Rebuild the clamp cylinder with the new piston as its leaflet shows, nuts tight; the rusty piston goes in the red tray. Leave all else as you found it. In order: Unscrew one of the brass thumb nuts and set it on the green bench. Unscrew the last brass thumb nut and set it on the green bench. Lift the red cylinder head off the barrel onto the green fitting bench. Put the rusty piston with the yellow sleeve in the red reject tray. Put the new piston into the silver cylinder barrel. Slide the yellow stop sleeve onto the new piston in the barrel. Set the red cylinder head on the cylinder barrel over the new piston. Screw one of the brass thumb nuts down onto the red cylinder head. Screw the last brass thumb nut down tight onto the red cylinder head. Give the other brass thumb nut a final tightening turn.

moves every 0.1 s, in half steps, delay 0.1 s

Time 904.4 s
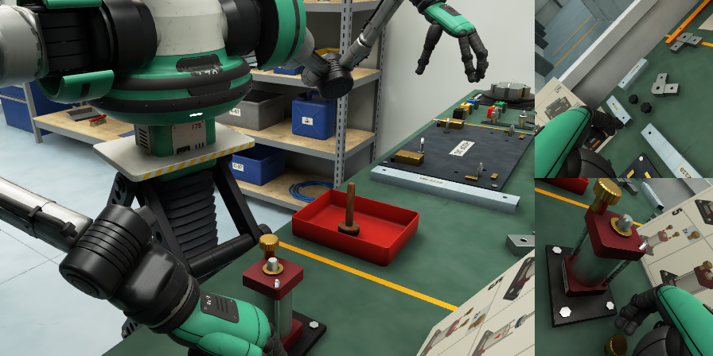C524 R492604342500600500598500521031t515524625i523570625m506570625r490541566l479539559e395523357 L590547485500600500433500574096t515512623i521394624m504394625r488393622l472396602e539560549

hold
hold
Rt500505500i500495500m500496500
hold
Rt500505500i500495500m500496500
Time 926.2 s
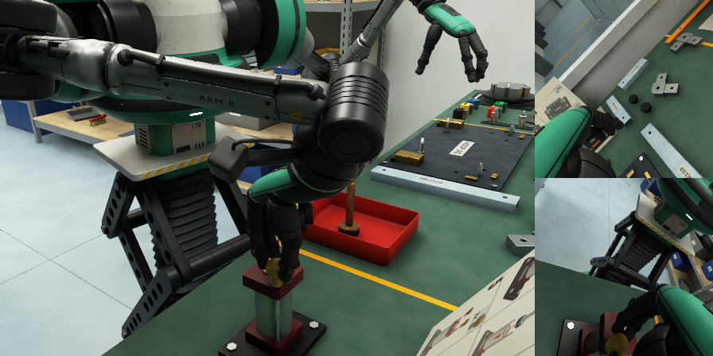C524 R503575357500600500460500592018t514528624i524561626m506561626r490540561l479539555e439514356 L590547485500600500433500574096t515512623i521394624m504394625r488393622l472396602e539560549

R498500496502620499500t502511497l500501498
R496498497500622500500r500501497l500501498e384494491
R496498497499622498500l500501498e384486500
R496500497499620498500
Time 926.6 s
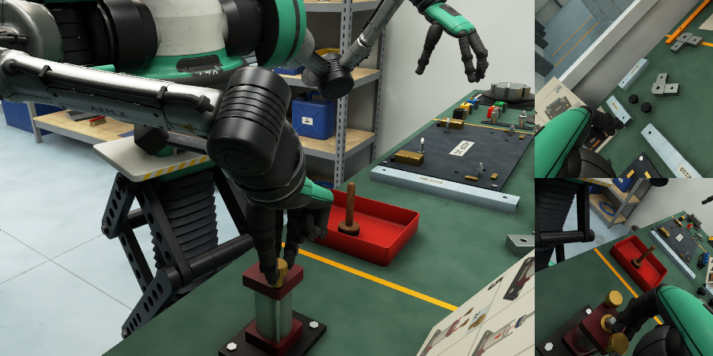C524 R503575357499600499541501591018t514529624i524561626m506561626r490541558l479540553e420514353 L590547485500600500433500574096t515512623i521394624m504394625r488393622l472396602e539560549

R496498497501616497500r500501499l500501499e404482514 Le500498500
R497498499501606497500
R497500499499596498500
R497500499499588498500t502510498i498493498r499501499
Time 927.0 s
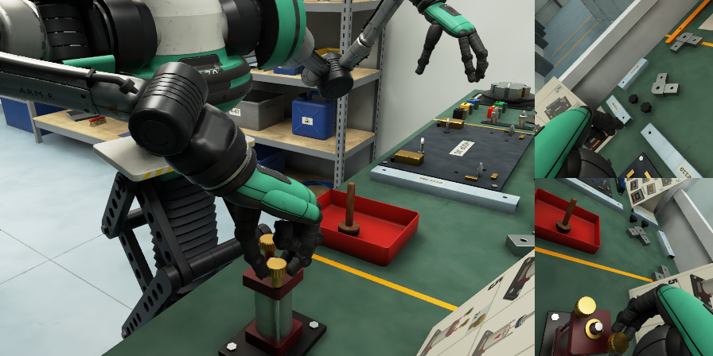C524 R503575357499600500593501536018t514529624i524562626m506561626r490542557l478541551e401510356 L590547485500600500433500574096t515512623i521394624m504394625r488393622l472396602e539559549

R496500502500582500500
R496500502500580500500e487496504
R496500502500584500500e496520497
R496500502498592501500e513534489
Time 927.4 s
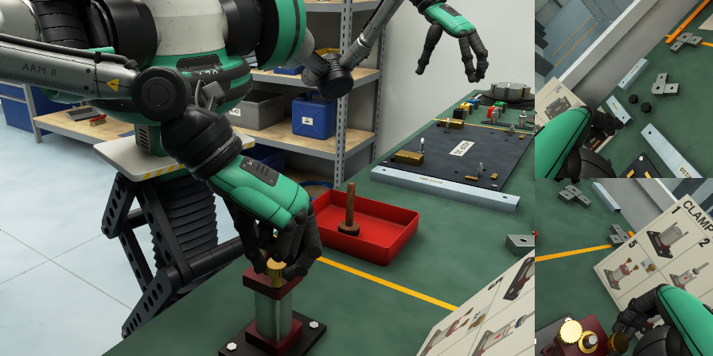C524 R503575357500600501598501479018t515529624i523562626m506561626r490542556l478541551e396507358 L590547485500600500433500574096t515512623i521394624m504394625r488393622l472396602e539560549

R496500502498600501500
R498500501498608501500
R499500503498616501500
R499500503499620503500e615486489
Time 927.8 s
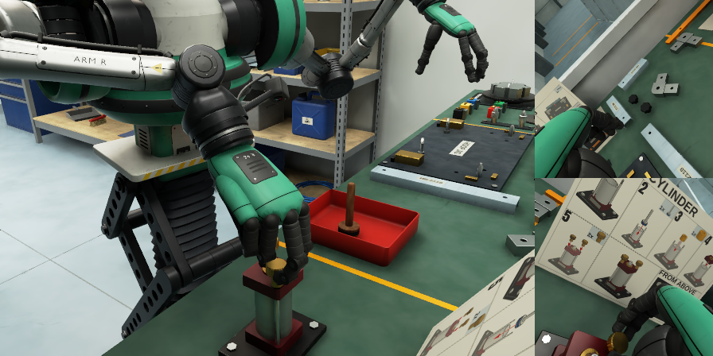C524 R502575357500600501561501421018t515529624i523562626m506561626r490542556l478541551e402511355 L590547485500600500433500574096t515512623i521394624m504394625r488393622l472396602e539560549

R499500503499620503500e623478501
R499500503499620503500
R499500503499620503500e612494513
R499502503499620503500e603476527
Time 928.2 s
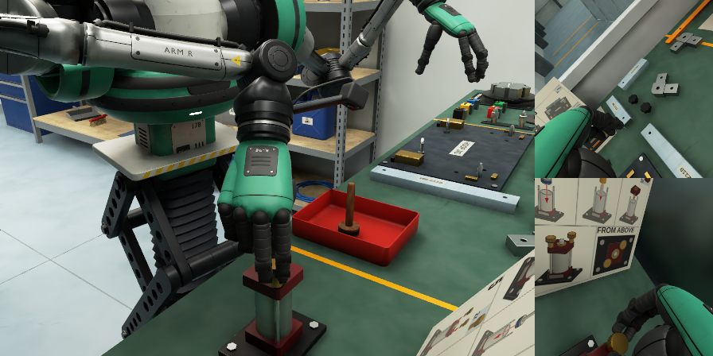C524 R502575357501600501482501402018t515529624i523562626m506561626r490542556l478541551e424508354 L590547485500600500433500574096t515512623i521394624m504394625r488393622l472396602e539559549

R499502503500620504500e597450537
R499500503502620504500e583448541
R501500502501610502500e566460538
R501500502500570500500
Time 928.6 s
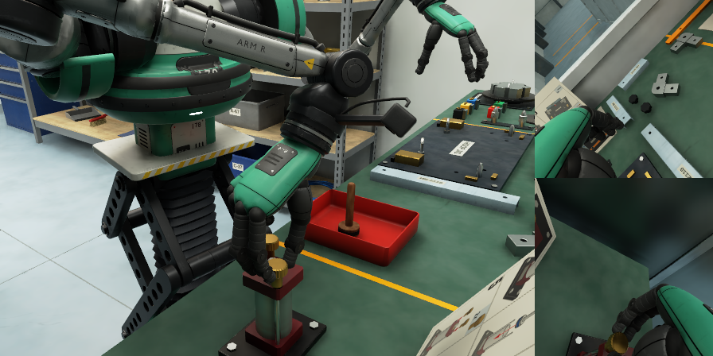C524 R502575357500600500415500447017t515529624i523562626m506561625r490542556l478541551e443501360 L590547485500600500433500574096t515512623i521394624m504394625r488393622l472396602e539559549

hold
hold
hold
Rt500509498i499494498m500495499r500501499
R501500502500496500500t500504499i500497499m500498499
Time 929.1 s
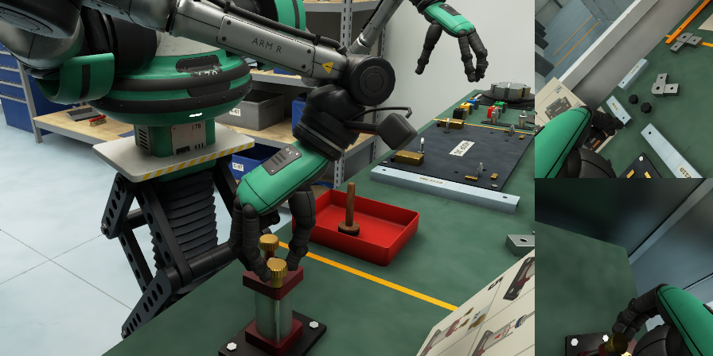C524 R502575357501600500406500466018t515529624i523562626m506561625r490542556l478541551e447499363 L589547485500600500433500574096t515512623i521394624m504394625r488393622l472396602e539560549

R501498502500490500500t500499500i499500500m500500499r500499500
R501498502500478500500i500501500m500501500r500499500e497486504
R500496500500462500500t500498500i500501500m500501500
R500496500500432500500t500498500i500502500m500502500
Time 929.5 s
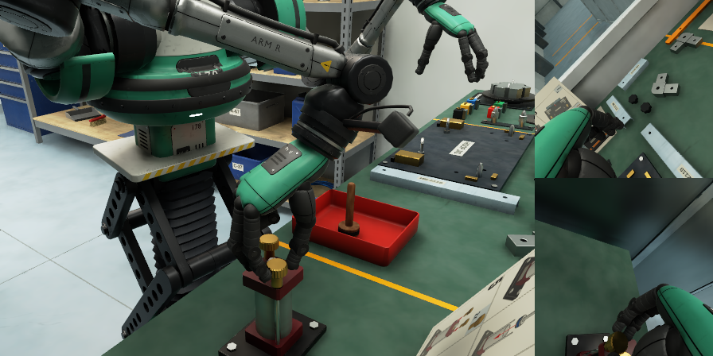C524 R502575357500600500409500459020t515527625i523563626m506562626r490542556l478541551e447498363 L590547485500600500433500574096t515512623i521394624m504394625r488393622l472396602e539560549

R502498499500402500500t500496500i500503500m500503500
R500498500498386501500t500496500i500506499m500508499r500499504l501498502e438472488
R500498500497382499500t500498500m500508499l501498505
R498498501499382498500i500503500m500504500r500499507l500498505e410482485
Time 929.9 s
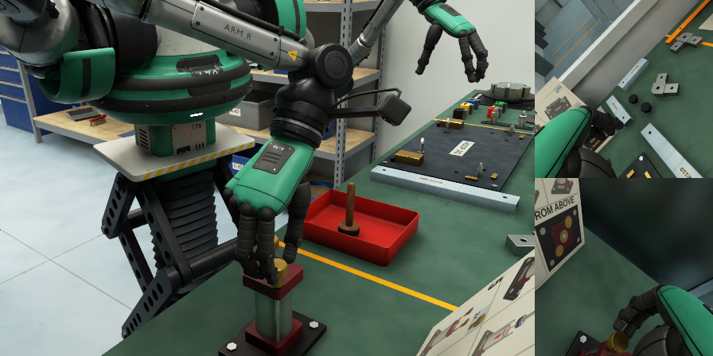C524 R503574357500600500448500414028t515524625i524567626m506567626r490541557l478541552e439494362 L590547485500600500433500574096t515512623i521394624m504394625r488393622l472396602e539560549

R498500501500382500500l500500502e389512475
R498498501500382500500i500499500m500499500r500500504l500500502e375540473
R496502497499382498500i500499500m500499500r500500502
R498500496499384498500r500500502
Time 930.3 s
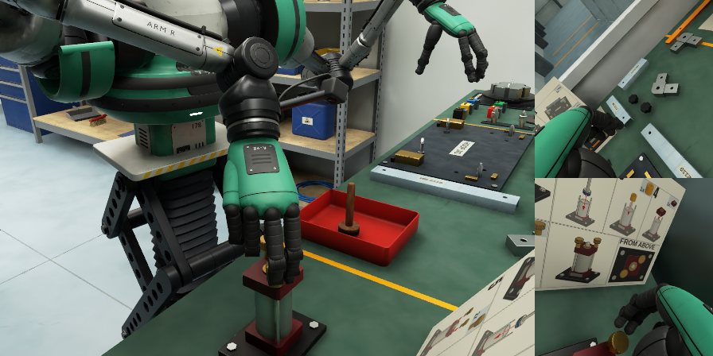C524 R502574358499600500528501404032t515523625i524570626m506571625r490540564l478539556e419495357 L590547485500600500433500574096t515512623i521394624m504394625r488393622l472396602e539560549

R498498496501388497500l501500502
R499498498501398497500
R499500498501410497500
R501500497502418499500l500500501
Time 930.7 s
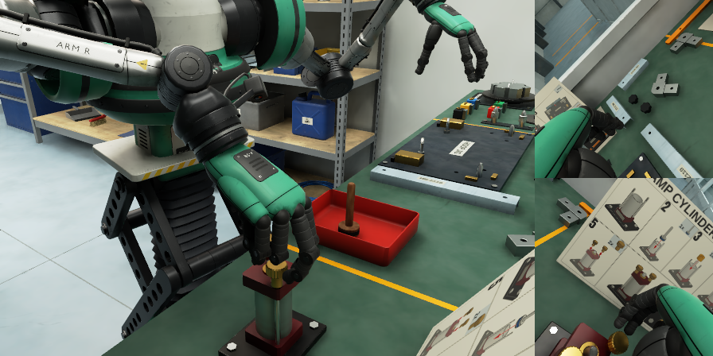C524 R502574358499600500588501452032t515523625i524570626m506570625r490540566l479539559e399503358 L589547485500600500433500574096t515512623i521394624m504394625r488393622l472396602e539560549

R500500496502420499500e487528497
R500498496502422499500e498544492
R498500496502420499500e509556487
R498502496502410499500e527558487
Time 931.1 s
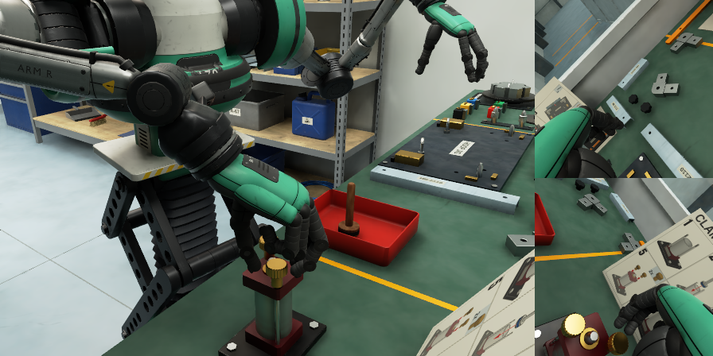C524 R502574357499600499600501507032t515523625i524570626m506570625r490540566l479539560e396508357 L590547485500600500433500574096t515512623i521394624m504394625r488393622l472396602e539559549

R499500498502400499500
R502500499502390499500
R503500501500384500500
R501500502501382502500e606508492
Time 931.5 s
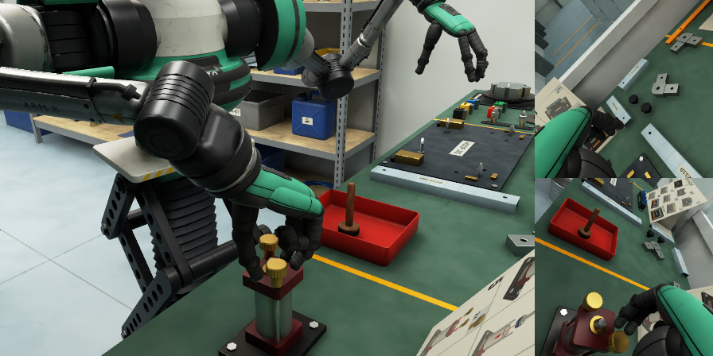C524 R502574357500600499574501567032t515523625i524570626m506570625r490540566l479539560e405517354 L590547485500600500433500574096t515512623i521394624m504394625r488393622l472396602e540560548

R501500502501380502500
R501500502501380502500e616494509
R501502502499380503500
R500500500498382501500e596486522
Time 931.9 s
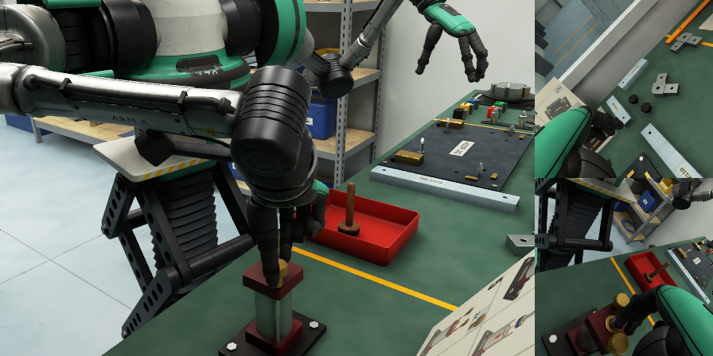C524 R502575357501600500500500600032t515523625i524570626m506570625r490540566l479539560e426519353 L590547485500600500433500574096t515512623i521394624m504394625r488393622l472396602e539560549

R500502500498382501500
R500500500496380502500e571472525
R501500502496382502500e556466523
R500500500497418504500
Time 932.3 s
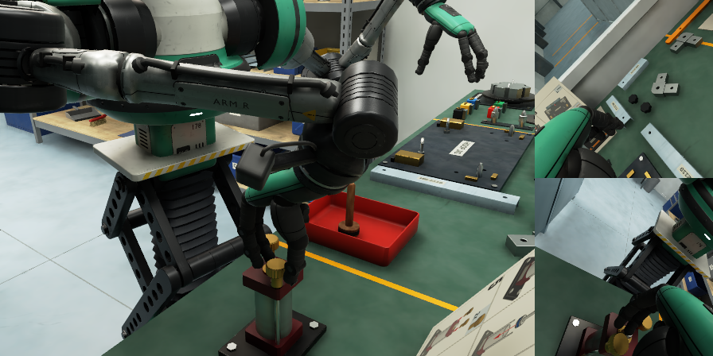C524 R503575357502600501427501568032t515523625i524570626m506570625r490540566l479539560e443516357 L590547485500600500433500574096t515512623i521394624m504394625r488393622l472396602e539560549

R497500499497462504500
hold
hold
hold
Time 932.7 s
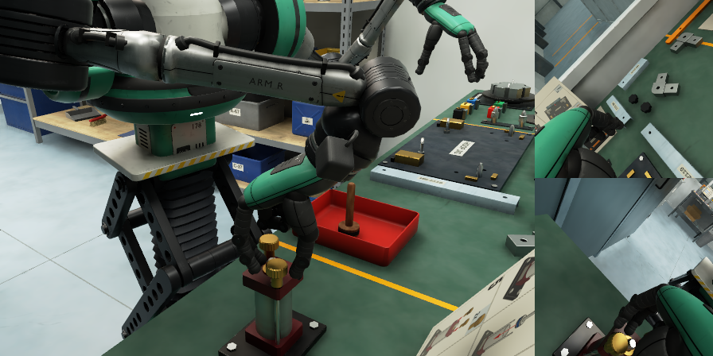C524 R502575357500600500407500537032t515523625i524570626m506570625r490540566l479539560e447513359 L590547485500600500433500574096t515512623i521394624m504394625r488393622l472396602e539560549

hold
hold
R500500500
R500502500
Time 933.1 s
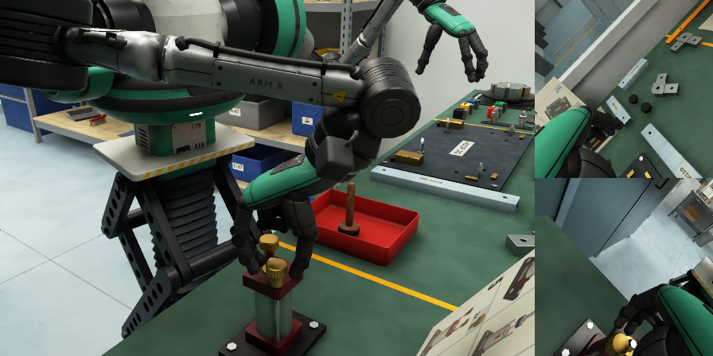C524 R502575357500600500407500537032t515523625i524570626m506570625r490540566l479539560e447513359 L590547485500600500433500574096t515512623i521394624m504394625r488393622l472396602e539560549

hold
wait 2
Rt500505500i500495500m500495500
R500498500500502500500
Rt500505500i500494500m500495500
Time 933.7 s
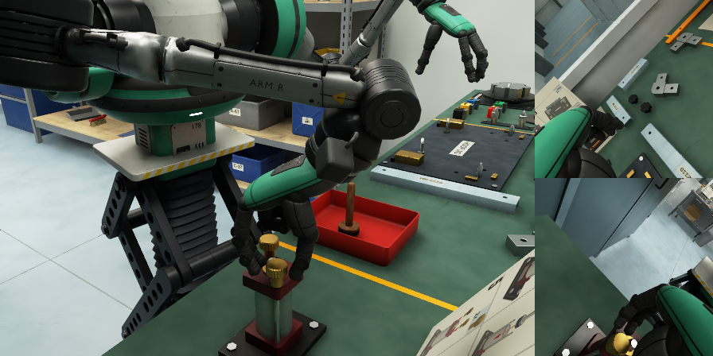C524 R502575357500600500407500537029t515524625i524568626m506569625r490540566l479539560e447513359 L590547485500600500433500574096t515512623i521394624m504394625r488393622l472396602e539560549

Rt500501500i500494500m500495500
R500500500500502500500i500494500m500495500
R498500501500506500500i500498500m500495500
R500500500500516500500t500505499i499498499m500499499
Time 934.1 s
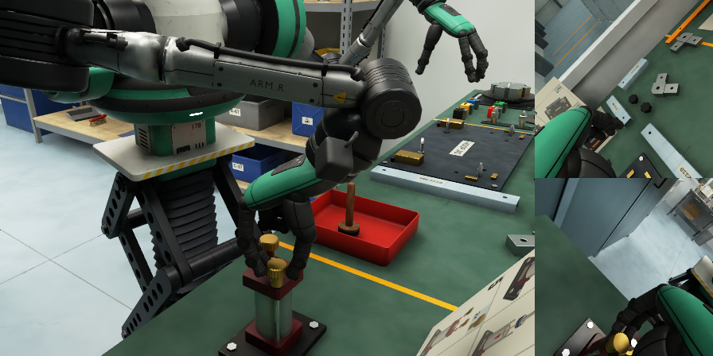C524 R502575357500600500408500538020t515527625i524562626m506563626r490540566l479539560e447513359 L590547485500600500433500574096t515512623i521394624m504394625r488393622l472396602e539560549

R500500500500530500500t501510497i499496498m500498498r500500498l500500498
R502500499500564500500t501514496i499494498m500496497r500500497l501500497e479502493
R500500500502596499500t502513497r500500497
R499498498502614499500r500500497l501501497
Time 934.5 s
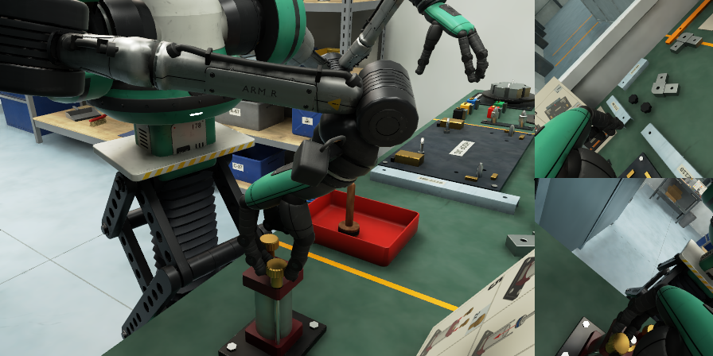C524 R502575357500600500419500558018t514528624i524561625m506562625r490540564l479539558e445514359 L590547485500600500433500574096t515512623i521394624m504394625r488393622l472396602e539560549

R497498499502620499500r500500497e419506476
R497498499500620500500r500500497l500500498
R497498499500620500500t503511497m500495498r500500497l500500498e397496482
R497498499499620498500
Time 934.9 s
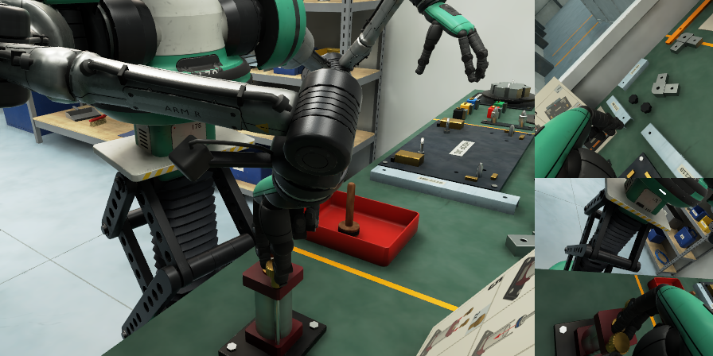C524 R503575357499600500486500599018t514529624i524561626m506562625r490540561l479540555e431515354 L590547485500600500433500574096t515512623i521394624m504394625r488393622l472396602e539560549

R497498499501620497500i499493498r500501497l500501498e383490498
R497498499501620497500
R497498499501618497500
R497498499499608498500t504510498m499494498r500501499l500501499e419480516 Le500498500
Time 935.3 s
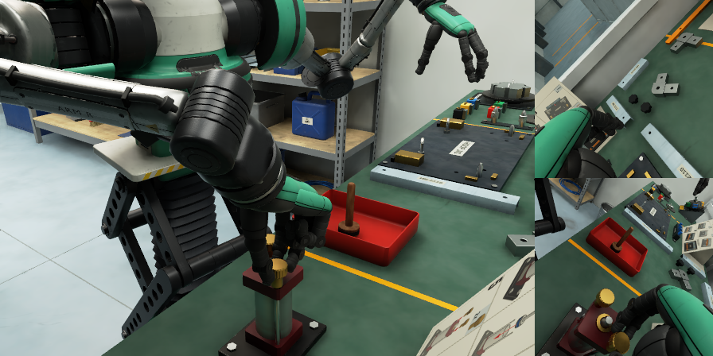C524 R503575357499600500564501577018t514529624i524562626m507563625r490541557l479540552e410514354 L590547485500600500433500574096t515512623i521394624m504394625r488393622l472396602e539560549

R497498499499598498500
R497498499499590498500
R498500501500584500500i498492497r499501499
R499500503500580500500e487494504
